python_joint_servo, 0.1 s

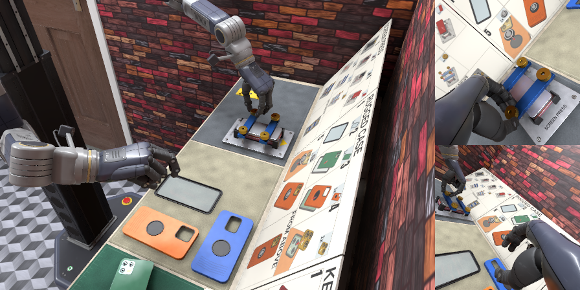R joints 55 -6 -33 116 57 -77 -61, 437 -138 143, 39 35 -85, 63 57 53, 37, tips 15 20 125, 24 73 125, 6 73 125, -10 40 66, -21 39 59. L joints 73 64 -102 98 53 -47 16, 497 265 65, -1 1 -100, -95 31 1, 16, tips 17 -30 124, 24 -62 126, 6 -60 125, -9 -40 60, -21 -40 55. Torso joints 608. Base. Camera 755 -508 635, -34 67 -66, 90 42 -3
right.servo_j([0.967, -0.109, -0.573, 2.033, 1.000, -1.342, -1.061])
right.gripper.move(0.037)
right.move_thumb(0.015, 0.020, 0.125)
right.move_index(0.024, 0.073, 0.125)
right.move_middle(0.006, 0.073, 0.125)
right.move_ring(-0.010, 0.040, 0.066)
right.move_little(-0.021, 0.039, 0.059)
left.servo_j([1.270, 1.121, -1.775, 1.711, 0.925, -0.828, 0.272])
left.gripper.move(0.016)
left.move_thumb(0.017, -0.030, 0.124)
left.move_index(0.024, -0.062, 0.126)
left.move_middle(0.006, -0.060, 0.125)
left.move_ring(-0.009, -0.040, 0.060)
left.move_little(-0.021, -0.040, 0.055)
torso.move(0.608)
base.move(0.000, 0.000, 0.000)

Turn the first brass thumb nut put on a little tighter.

right.servo_j([0.967, -0.110, -0.572, 2.035, 1.000, -1.343, -1.062])
right.move_ring(-0.010, 0.041, 0.066)
left.servo_j([1.273, 1.160, -1.789, 1.678, 1.083, -0.770, 0.077])
left.gripper.move(0.001)
left.move_thumb(0.018, -0.061, 0.111)
left.move_index(0.021, -0.042, 0.118)
left.move_middle(0.005, -0.046, 0.118)
left.move_ring(-0.009, -0.040, 0.059)
left.move_little(-0.021, -0.040, 0.053)
